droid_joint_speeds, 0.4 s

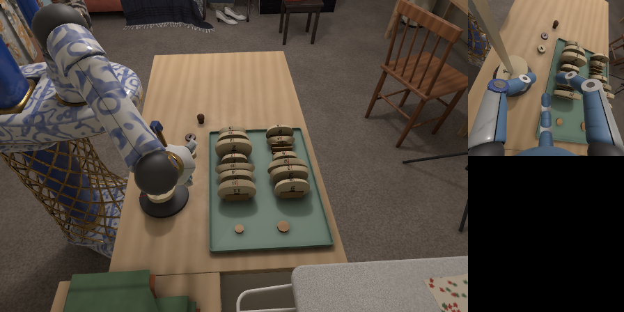R joints 63 57 8 65 20 96 -49, 385 -332 212, 6 71 -70, 98 -17 -9, 38, tips 0 -27 147, 23 13 146, -23 14 147. Torso joints 590. Base. Camera 475 -846 803, 5 66 -75, 100 -8 0

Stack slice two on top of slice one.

[-0.35, -0.27, 0.18, 0.34, -0.44, -0.50, -0.73, 0.73, 0.000, 0.000, 0.000, 0.000, 0.000, 0.000, 0.000, 0.000, 0.000, 0.000, 0.000, 0.000, 0.000]
